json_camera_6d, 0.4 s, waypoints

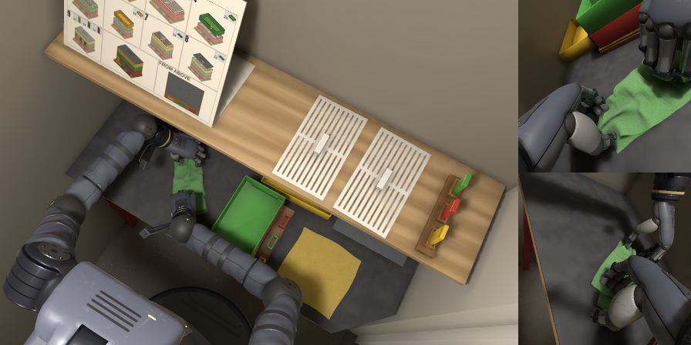R -236 121 1420, -2 35 94, -21 -92 34, 42, tips 15 18 124, 21 75 126, 4 75 125, -13 76 122, -27 78 109. L -225 -34 1478, -2 34 94, -99 -11 2, 36, tips 15 -26 124, 21 -76 125, 4 -77 125, -12 -72 121, -28 -75 109. Base. Camera 2115, 3 -35 -94
{"right": {"position": [-0.236, 0.121, 1.420], "rotation": [-0.977, 0.189, -0.095, -0.211, -0.918, 0.336], "gripper": 0.042, "thumb": [0.015, 0.018, 0.124], "index": [0.021, 0.075, 0.126], "middle": [0.004, 0.075, 0.125], "ring": [-0.013, 0.076, 0.122], "little": [-0.027, 0.078, 0.109]}, "left": {"position": [-0.225, -0.034, 1.478], "rotation": [-0.112, 0.932, -0.345, -0.993, -0.114, 0.016], "gripper": 0.036, "thumb": [0.015, -0.026, 0.124], "index": [0.021, -0.076, 0.125], "middle": [0.004, -0.077, 0.125], "ring": [-0.012, -0.072, 0.121], "little": [-0.028, -0.075, 0.109]}, "base": [0.000, 0.000, 0.000]}

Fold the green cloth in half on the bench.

{"right": {"position": [-0.232, 0.131, 1.420], "rotation": [-0.977, 0.190, -0.095, -0.211, -0.914, 0.346], "gripper": 0.044, "thumb": [0.015, 0.018, 0.124], "index": [0.021, 0.077, 0.126], "middle": [0.004, 0.077, 0.126], "ring": [-0.013, 0.077, 0.122], "little": [-0.027, 0.077, 0.109]}, "left": {"position": [-0.229, -0.033, 1.480], "rotation": [-0.112, 0.931, -0.349, -0.993, -0.114, 0.014], "gripper": 0.056, "thumb": [0.015, -0.010, 0.124], "index": [0.021, -0.082, 0.126], "middle": [0.004, -0.082, 0.126], "ring": [-0.012, -0.084, 0.122], "little": [-0.027, -0.084, 0.109]}, "base": [0.000, 0.000, 0.000]}
